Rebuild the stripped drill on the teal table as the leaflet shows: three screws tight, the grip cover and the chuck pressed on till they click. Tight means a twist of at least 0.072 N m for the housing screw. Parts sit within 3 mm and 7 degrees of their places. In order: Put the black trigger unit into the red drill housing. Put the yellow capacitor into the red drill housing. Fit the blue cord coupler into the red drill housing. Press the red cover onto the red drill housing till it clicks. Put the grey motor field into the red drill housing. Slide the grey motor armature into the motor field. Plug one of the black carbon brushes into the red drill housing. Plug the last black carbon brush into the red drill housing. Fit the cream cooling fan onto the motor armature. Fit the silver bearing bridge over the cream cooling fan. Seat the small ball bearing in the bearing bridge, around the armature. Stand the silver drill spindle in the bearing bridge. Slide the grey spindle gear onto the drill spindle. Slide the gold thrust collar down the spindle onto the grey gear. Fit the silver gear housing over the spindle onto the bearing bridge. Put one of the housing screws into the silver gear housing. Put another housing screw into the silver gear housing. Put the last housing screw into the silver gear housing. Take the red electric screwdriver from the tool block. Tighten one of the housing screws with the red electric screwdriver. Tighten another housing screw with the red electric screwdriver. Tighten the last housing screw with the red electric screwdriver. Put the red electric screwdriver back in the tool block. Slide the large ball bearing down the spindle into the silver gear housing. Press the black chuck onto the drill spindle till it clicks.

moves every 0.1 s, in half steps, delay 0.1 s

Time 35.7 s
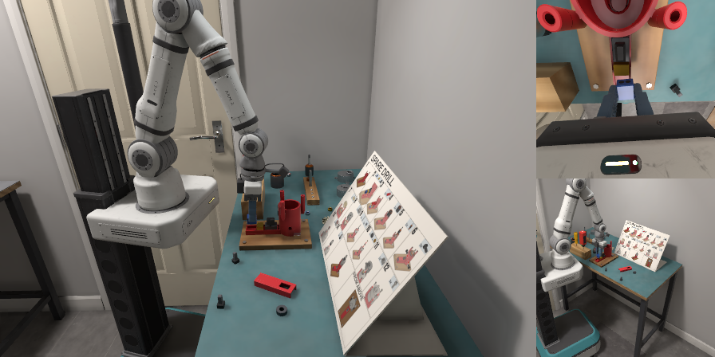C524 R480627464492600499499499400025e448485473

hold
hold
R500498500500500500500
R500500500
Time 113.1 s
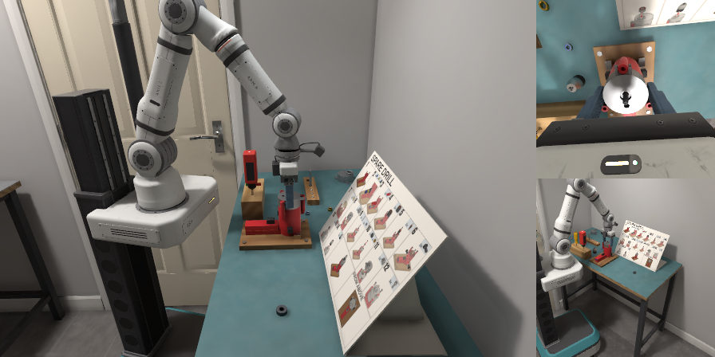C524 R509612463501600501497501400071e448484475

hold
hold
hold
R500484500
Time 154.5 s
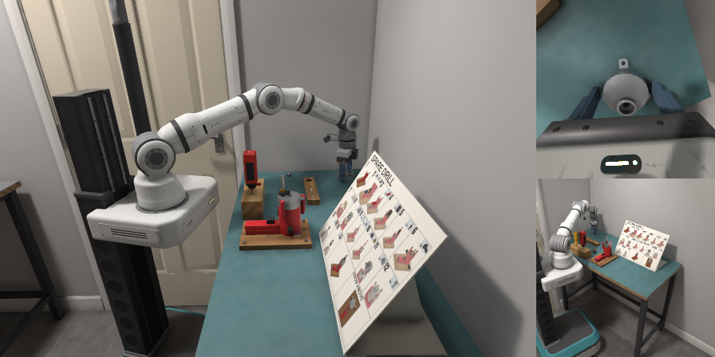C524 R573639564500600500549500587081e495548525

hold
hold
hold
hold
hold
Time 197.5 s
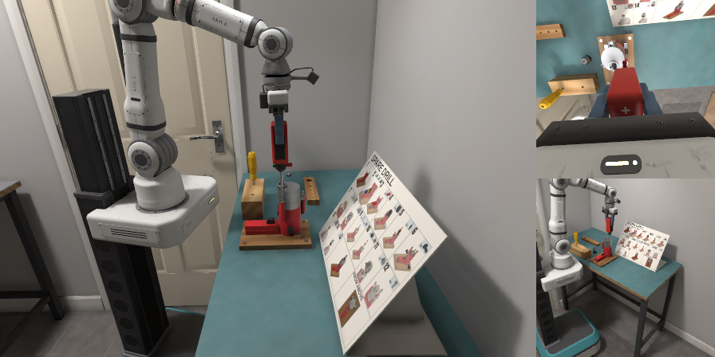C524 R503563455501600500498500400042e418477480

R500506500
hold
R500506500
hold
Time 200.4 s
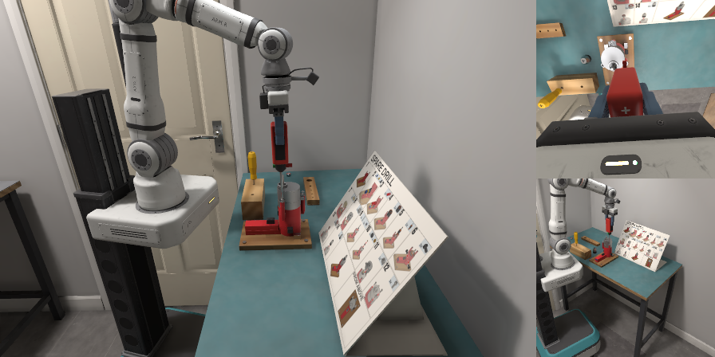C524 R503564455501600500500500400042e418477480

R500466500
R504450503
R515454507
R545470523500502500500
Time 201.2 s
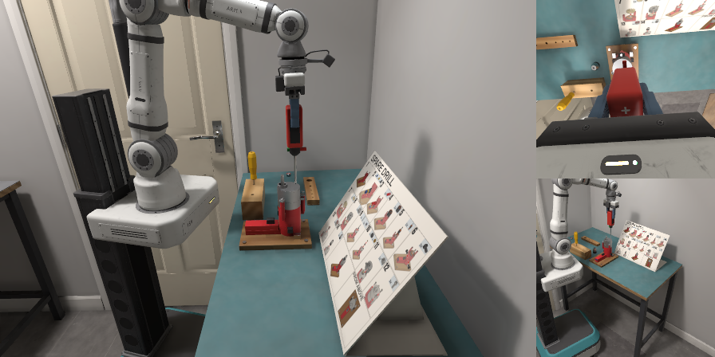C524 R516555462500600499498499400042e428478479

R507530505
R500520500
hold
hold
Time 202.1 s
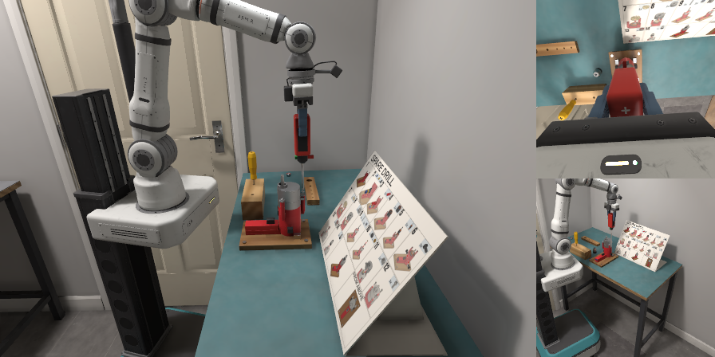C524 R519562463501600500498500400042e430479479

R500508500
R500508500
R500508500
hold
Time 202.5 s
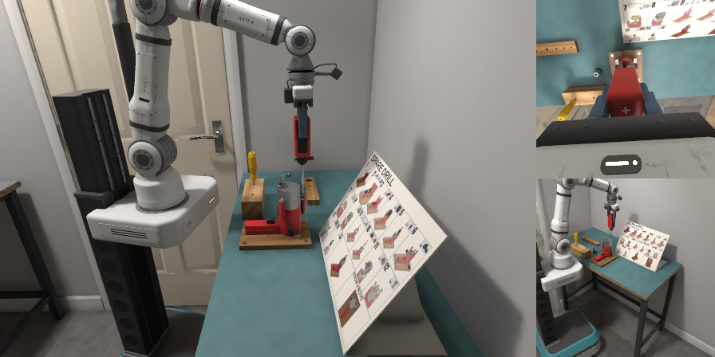C524 R518562463500600500498500400042e430479479

hold
hold
hold
hold
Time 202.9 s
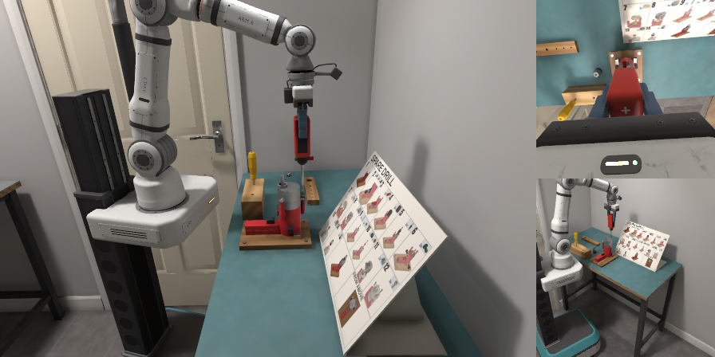C524 R518562463500600500498500400042e430479479

hold
hold
hold
hold
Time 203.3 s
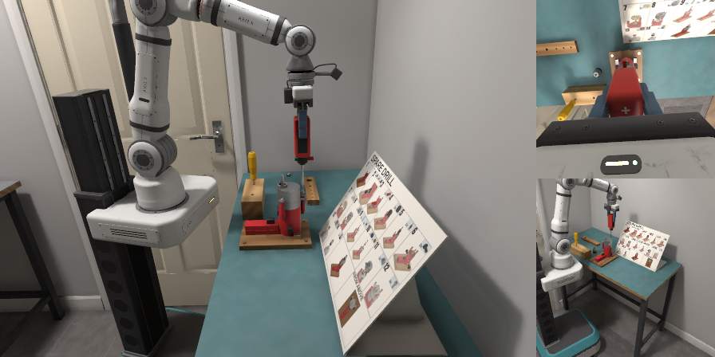C524 R518562463500600500498500400042e430479479

hold
hold
hold
hold
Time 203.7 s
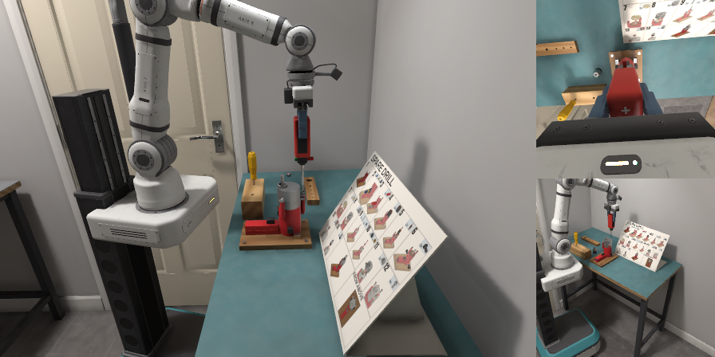C524 R518563463500600500498500400042e430479479

hold
R502508499
hold
hold
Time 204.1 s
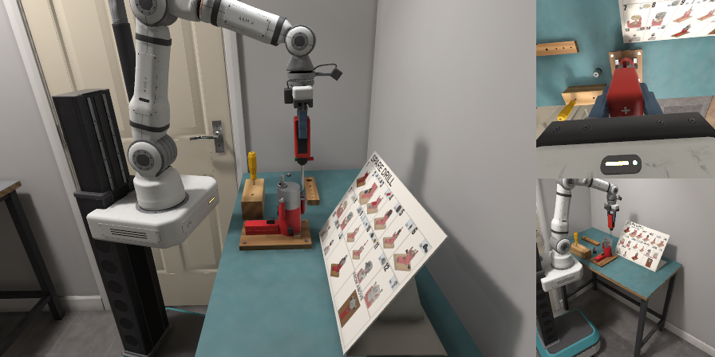C524 R518563463500600500498500400042e431479479

R500506500
hold
hold
hold
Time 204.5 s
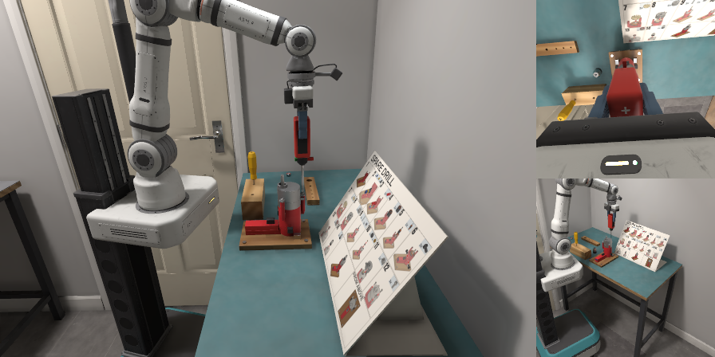C524 R518563463500600500498500400042e430479479

R502508499
hold
hold
R500506500
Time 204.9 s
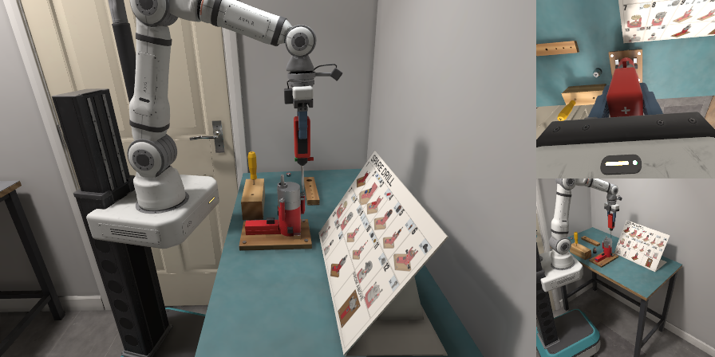C524 R518563463500600500498500400042e431479479

hold
hold
R500508500
hold
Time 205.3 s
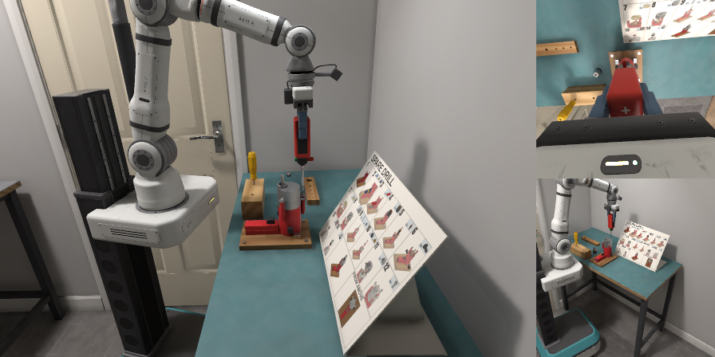C524 R518563463500600500498500400042e430479479

hold
hold
hold
hold
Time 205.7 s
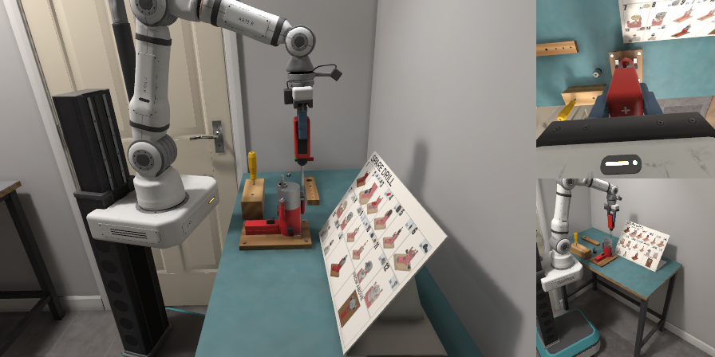C524 R518563463500600500498500400042e430479479

hold
hold
hold
hold
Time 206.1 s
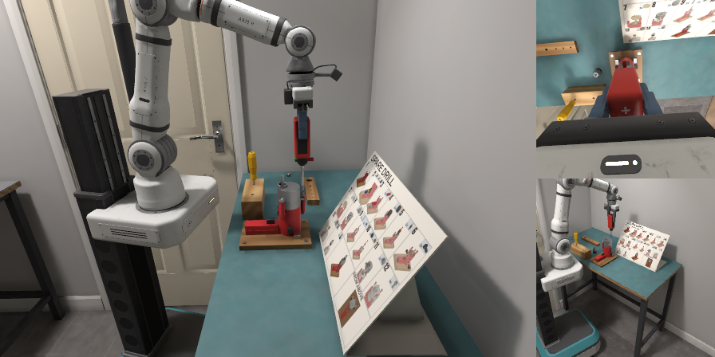C524 R518563463500600500498500400042e430479479

R502508499
hold
hold
hold
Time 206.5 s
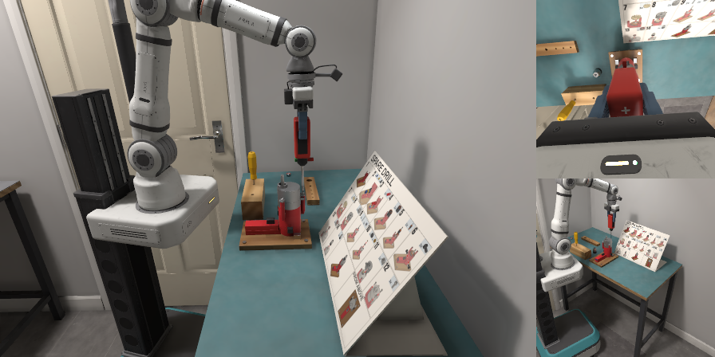C524 R518563463500600500498500400042e431479479

hold
hold
hold
hold
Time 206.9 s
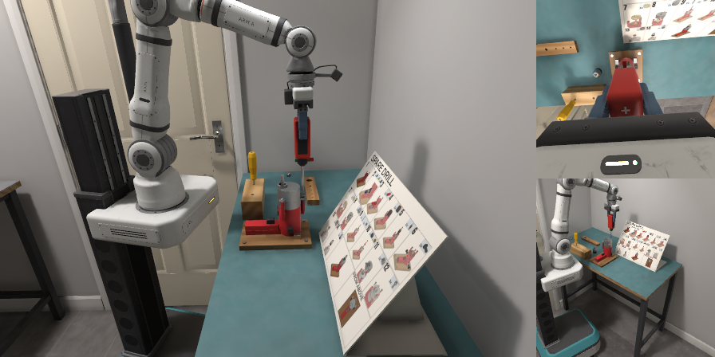C524 R518563463500600500498500400042e431479479

hold
R500508500
hold
hold
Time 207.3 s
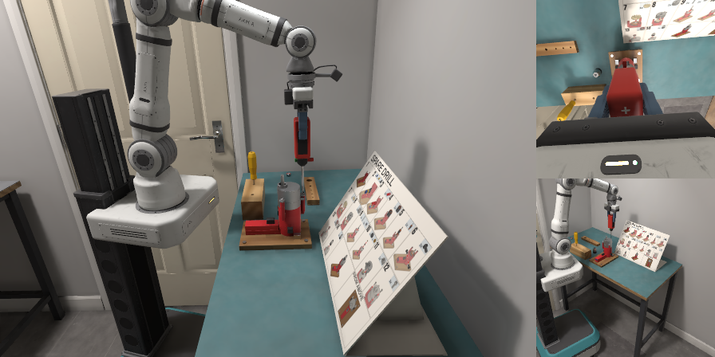C524 R518563463500600500498500400042e431479479

hold
hold
hold
hold
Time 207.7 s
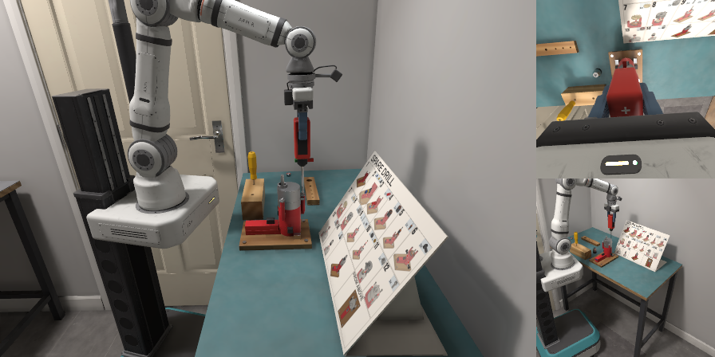C524 R518564463500600500498500400042e431479479

R502506499500502500500
hold
hold
R500508500
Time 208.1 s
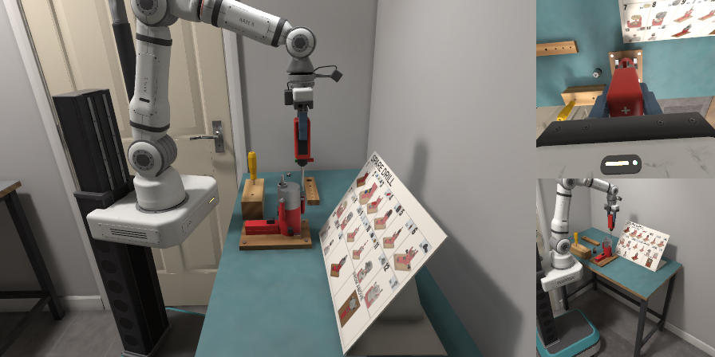C524 R519564463500600500498500400042e431479479

hold
hold
R500506500
hold
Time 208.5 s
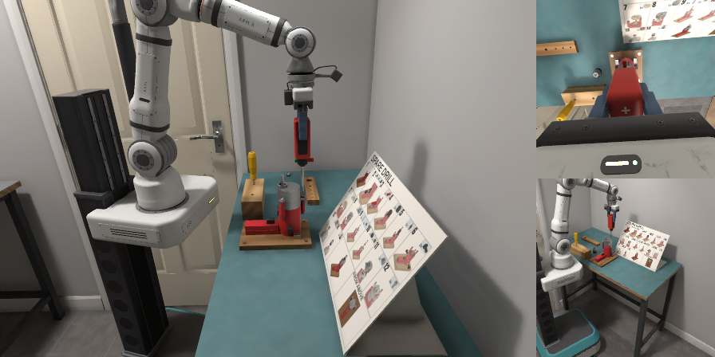C524 R518564463500600500499500400042e431479479

hold
hold
R500508500
hold
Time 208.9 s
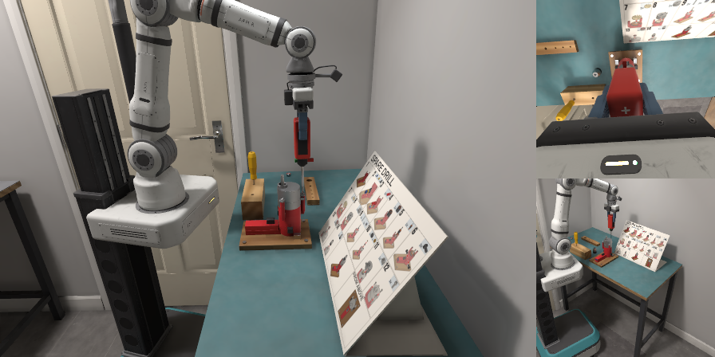C524 R518564463500600500500500400042e431479479

hold
hold
hold
R502506499
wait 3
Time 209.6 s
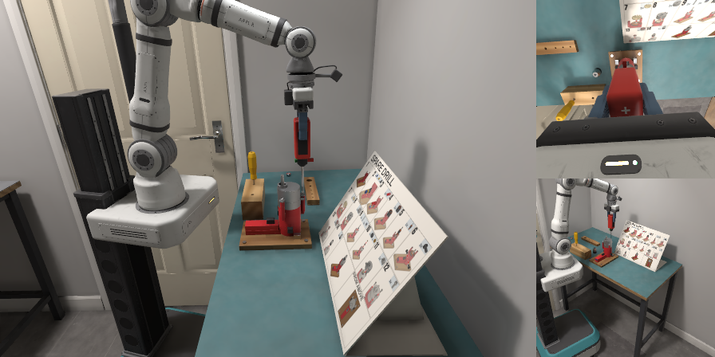C524 R519564463500600500499500400042e431479479

R499508498
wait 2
R500504500500500500500
R500498500
R500484500500500500500
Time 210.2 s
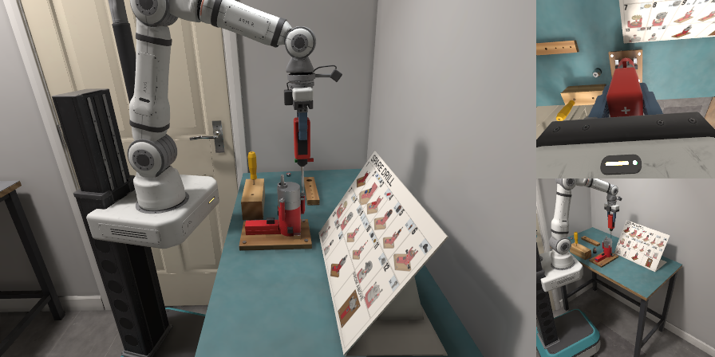C524 R518564463500600500500500400042e431479479

R498466501
R493450504
R482452510
R459468525
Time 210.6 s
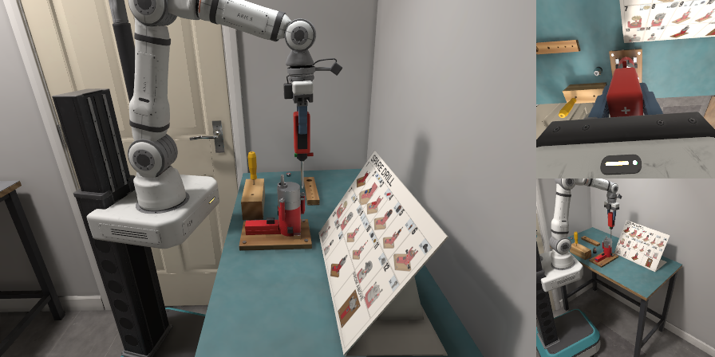C524 R518557464501600500499500400042e427478479

R435484540500502500500
R430502543
R445516532500502500500
R473530517
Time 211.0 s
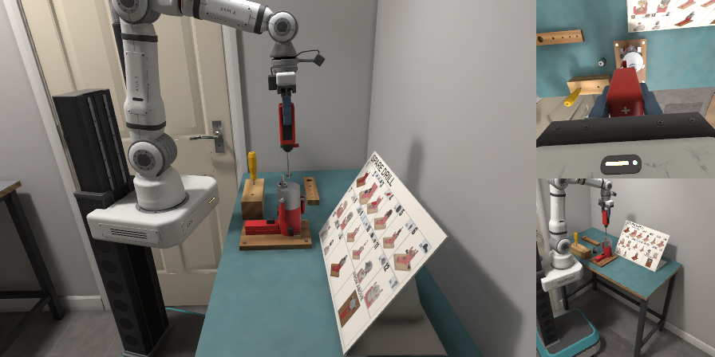C524 R506555471501600500498500400042e415476482

R492532507
R500520500
R500506500
hold
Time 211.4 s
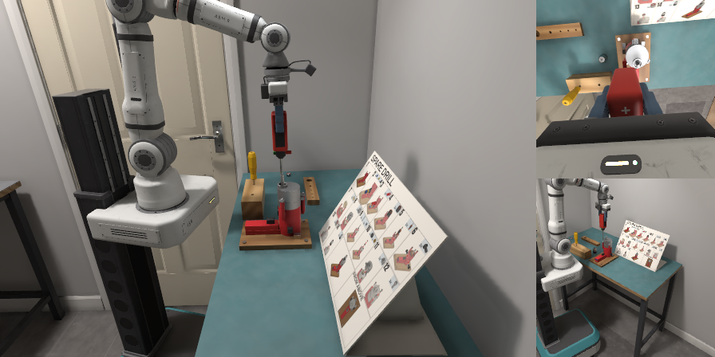C524 R504561472501600500498500400042e415476482

hold
R498502501
R498504501500502500500
hold
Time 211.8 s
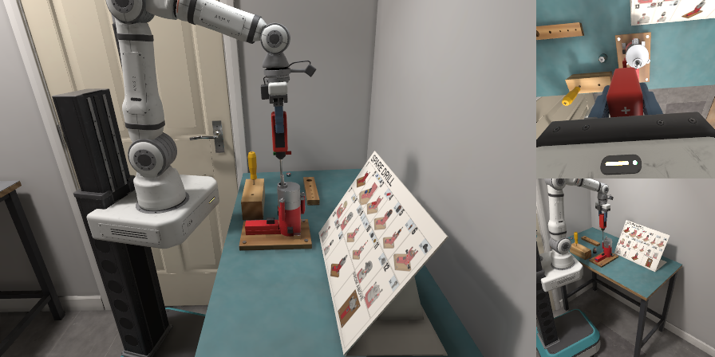C524 R503561472501600500498500400042e415476482

R501498502500500500500
hold
R500498500
hold
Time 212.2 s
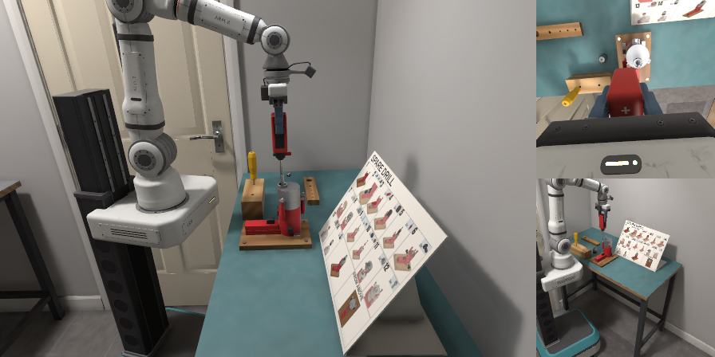C524 R504561472501600500498500400042e415476482

R500502500
R500506500
R500508500
R498506501
R498508501
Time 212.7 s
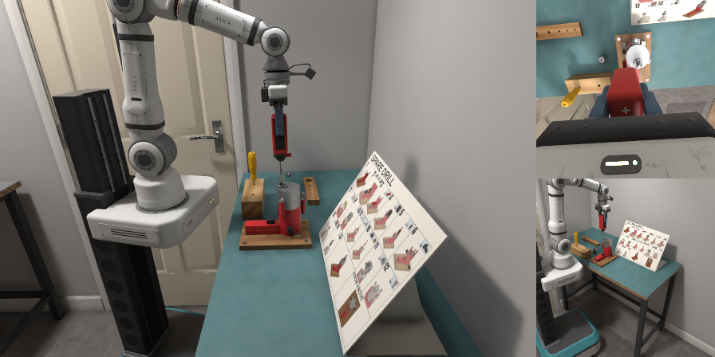C524 R504562472501600500498500400042e415476482

hold
R500508500
hold
R500506500
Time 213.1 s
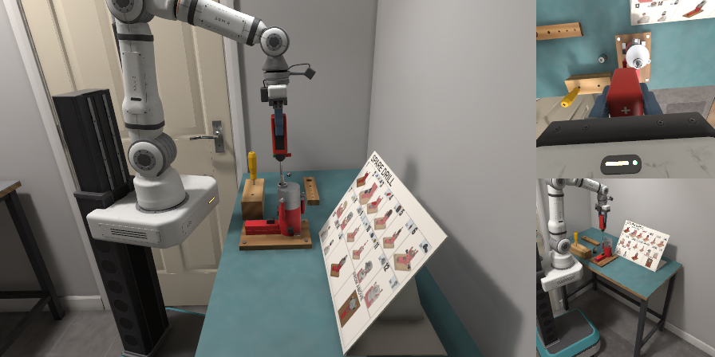C524 R504562472501600500498500400042e415476482

hold
hold
hold
hold
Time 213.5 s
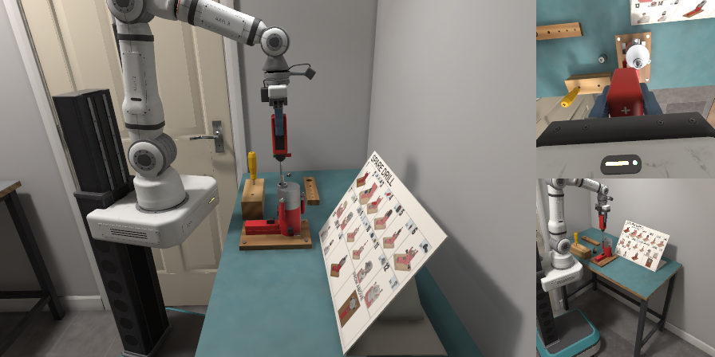C524 R504563472501600500498500400042e415476482

R500506500
hold
hold
hold
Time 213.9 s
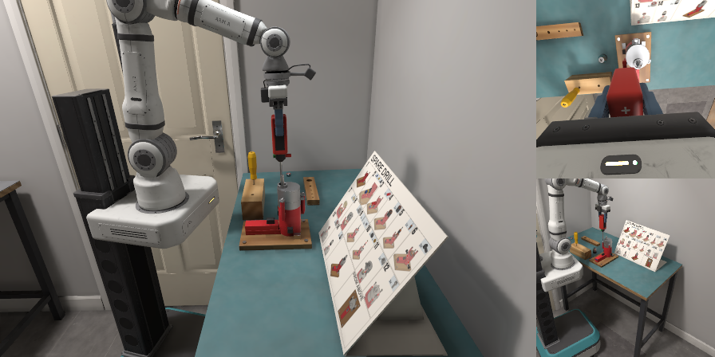C524 R504563472501600500498500400042e415476482

hold
R498508501
hold
R500506500
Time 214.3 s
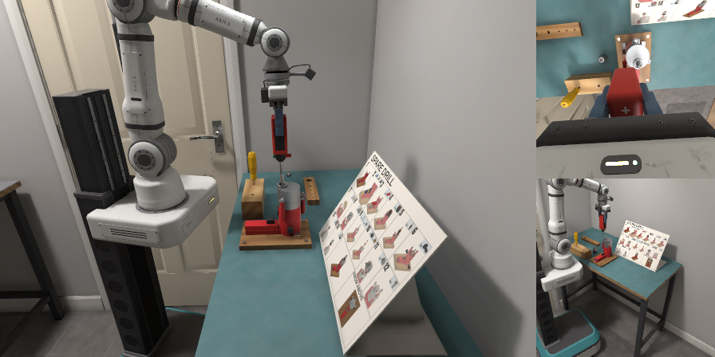C524 R504563472501600500498500400042e415476482

hold
R500506500
hold
hold
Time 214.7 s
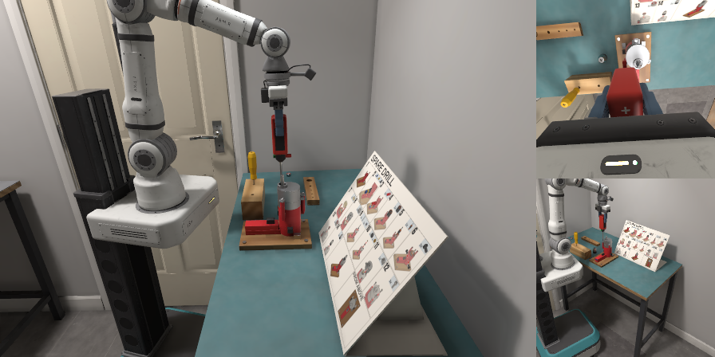C524 R504563472501600500498500400042e415476482

hold
R500508500
hold
R500506500
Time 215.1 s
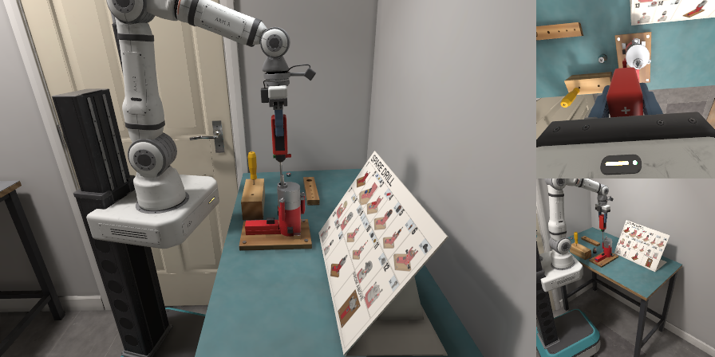C524 R504563472501600500498500400042e415476482

hold
hold
hold
hold
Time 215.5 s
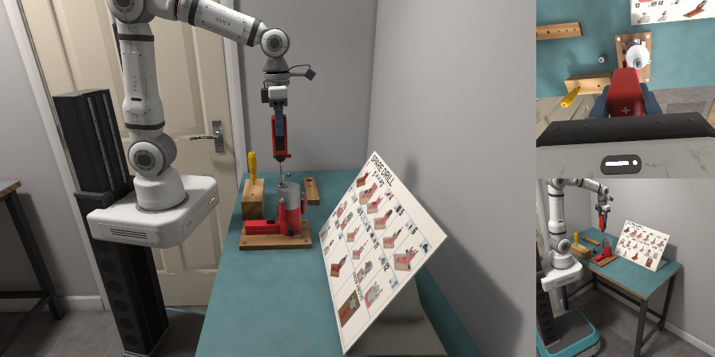C524 R504563472501600500498500400042e415476482

R500508500
hold
hold
R500506500
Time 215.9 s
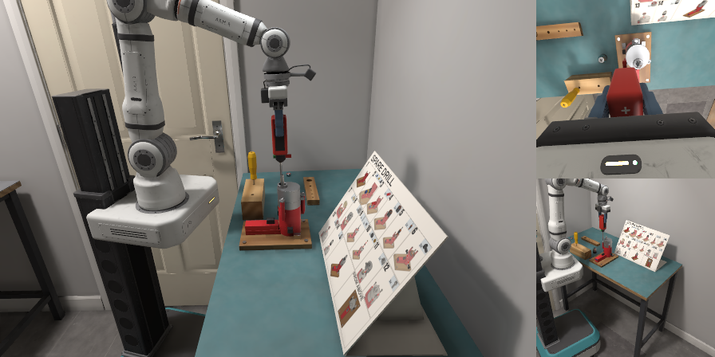C524 R504563472501600500498500400042e415476482

hold
hold
R498506501
hold
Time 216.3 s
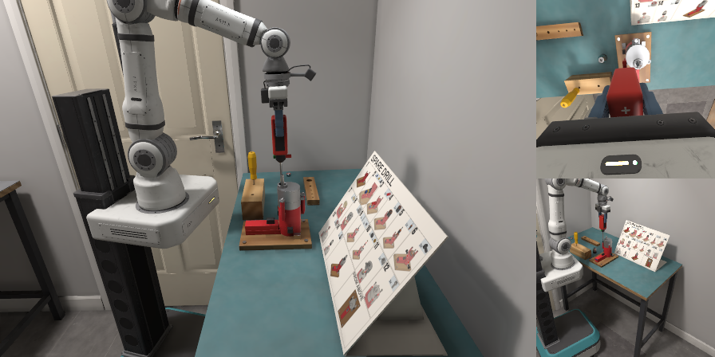C524 R504563472501600500498500400042e415476482

hold
R500508500
hold
R500506500
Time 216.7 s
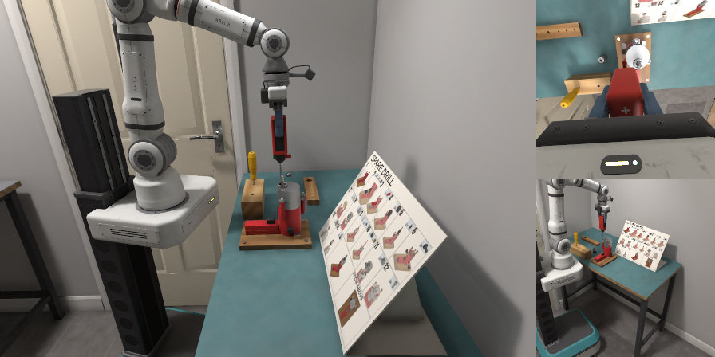C524 R504563472501600500498500400042e415476482

hold
hold
R500508500
hold
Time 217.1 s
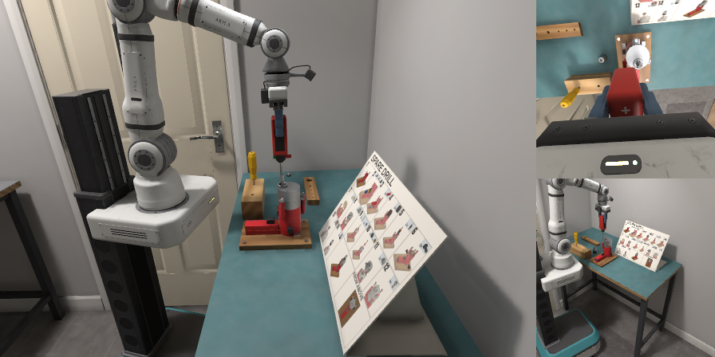C524 R504563472501600500498500400042e415476482

hold
R500506500
hold
hold
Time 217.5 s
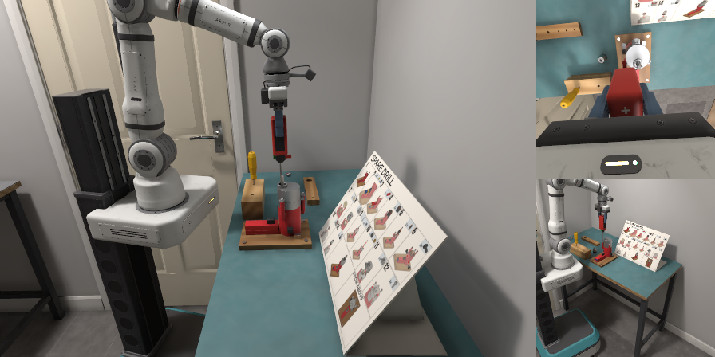C524 R504563472501600500498500400042e416476482

R498508501
hold
R500506500
hold
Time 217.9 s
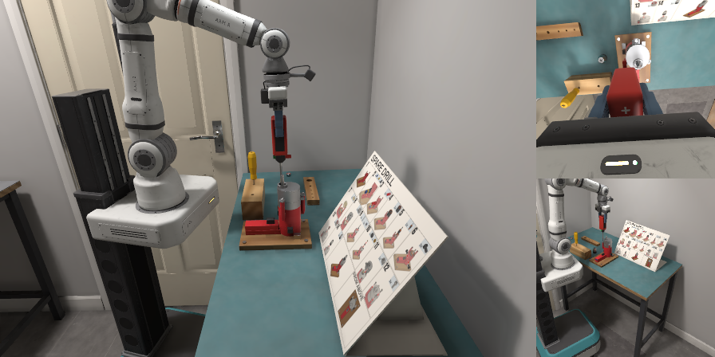C524 R503564472501600500498500400042e415476482

R500506500
hold
R498508501
hold
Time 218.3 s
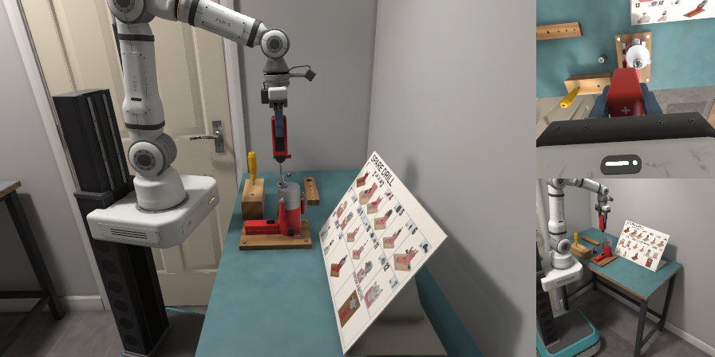C524 R504564472501600500498500400042e415476482

hold
R500506500
hold
hold
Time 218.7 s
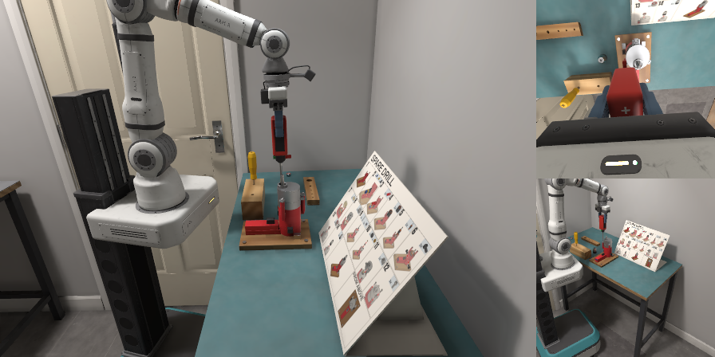C524 R504564472501600500498500400042e415476482

R500508500
hold
hold
R500506500
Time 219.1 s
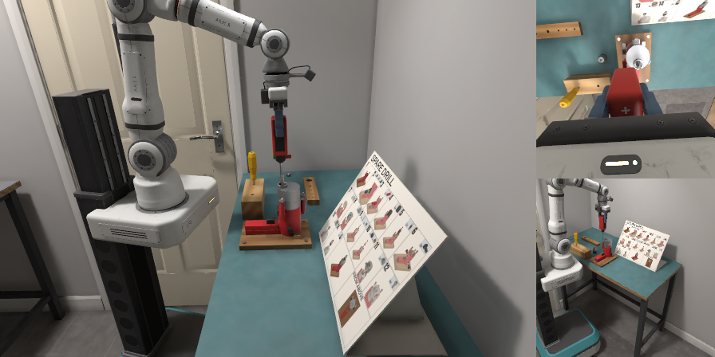C524 R504564472501600500499500400042e415476482

hold
hold
hold
R500508500
hold
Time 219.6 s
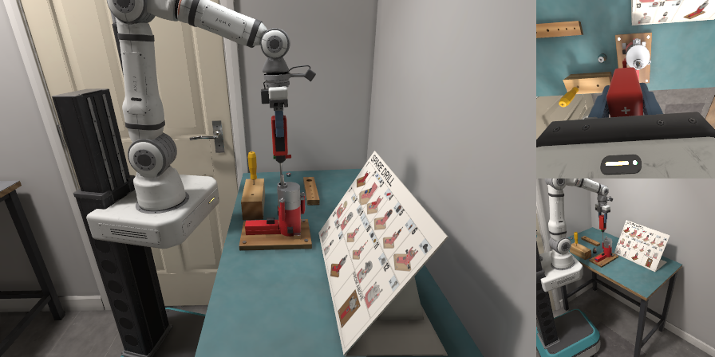C524 R504564472501600500499500400042e416476482

hold
R500506500
hold
hold
R500508500
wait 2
R500504500500502500500
R500498500500498500500
R500484500
R498468501
